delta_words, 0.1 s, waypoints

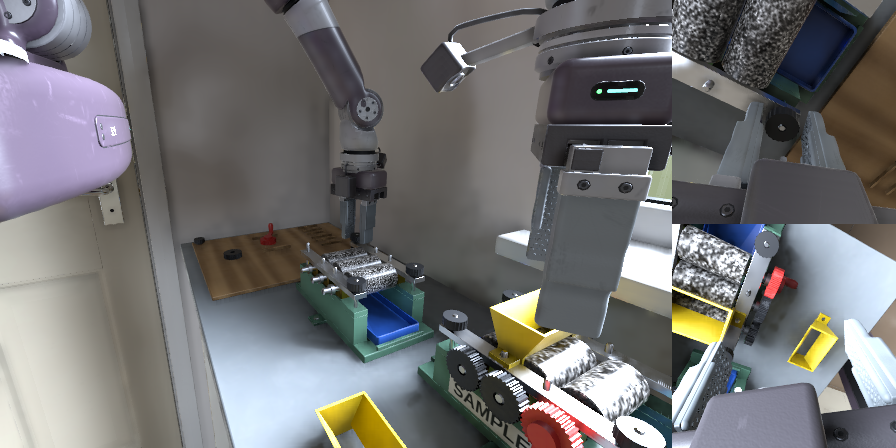R 146 93 203, 0 100 0, -44 0 -90, 94. L 40 199 606, -1 100 0, -73 -1 68, 34. Base. Camera 304, 0 28 96, 100 0 0

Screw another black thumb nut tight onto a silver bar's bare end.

R right 0 tipaway 0 L down 1 near 1 ccw 13 B500500500
